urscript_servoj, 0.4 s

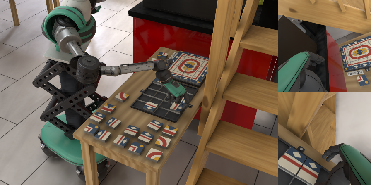R joints 77 56 -78 90 45 -63 63, 623 -313 59, 0 0 -100, 94 -33 0, 63, tips 15 8 125, 24 85 126, 7 85 126, -10 42 57, -22 40 52. L joints 85 61 -33 114 72 -107 39, 478 276 382, 0 0 -100, -100 0 0, 96, tips 15 12 123, 21 -106 124, 4 -106 125, -13 -107 122, -28 -104 102. Torso joints 211. Camera 624 -1619 1081, -12 79 -60, 99 15 1
servoj([1.3386, 0.9808, -1.3607, 1.5736, 0.7814, -1.0922, 1.0943]) # right
rq_move(88) # right
set_thumb([0.015, 0.008, 0.125]) # right
set_index([0.024, 0.085, 0.126]) # right
set_middle([0.007, 0.085, 0.126]) # right
set_ring([-0.010, 0.042, 0.057]) # right
set_little([-0.022, 0.040, 0.052]) # right
servoj([1.4765, 1.0600, -0.5772, 1.9953, 1.2637, -1.8636, 0.6820]) # left
rq_move(0) # left
set_thumb([0.015, 0.012, 0.123]) # left
set_index([0.021, -0.106, 0.124]) # left
set_middle([0.004, -0.106, 0.125]) # left
set_ring([-0.013, -0.107, 0.122]) # left
set_little([-0.028, -0.104, 0.102]) # left
set_torso([0.211])

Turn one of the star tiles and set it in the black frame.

servoj([1.2984, 1.1569, -1.3465, 1.4902, 0.9216, -0.9087, 0.8763]) # right
rq_move(87) # right
set_thumb([0.015, 0.007, 0.124]) # right
set_index([0.024, 0.086, 0.126]) # right
set_middle([0.006, 0.086, 0.126]) # right
set_ring([-0.010, 0.039, 0.064]) # right
set_little([-0.021, 0.039, 0.058]) # right
servoj([1.4706, 1.0631, -0.5773, 1.9970, 1.2631, -1.8590, 0.6816]) # left
set_torso([0.212])
